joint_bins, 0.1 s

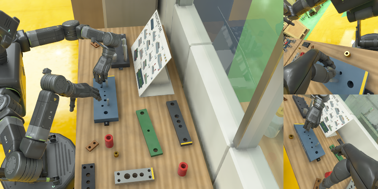R joints 119 77 -68 127 103 -88 29, 369 -270 223, 0 1 -100, 91 42 0, 96, tips 15 -12 123, 21 106 124, 4 106 125, -13 107 122, -28 104 102. L joints 96 14 -73 70 119 -95 -73, 473 -15 89, 0 0 -100, 71 71 0, 2, tips 15 -37 124, 23 -54 125, 6 -55 126, -10 -43 56, -22 -42 51. Torso joints 197. Base. Camera 384 -1108 1163, 19 65 -74, 97 -26 1

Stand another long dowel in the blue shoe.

128 128 128 128 128 128 128 255 128 128 128 128 128 128 128 128 128 128 128 128 128 128 128 126 129 130 127 130 128 126 0 128 128 128 128 128 128 128 128 128 128 128 128 128 128 128 128 128 128 128
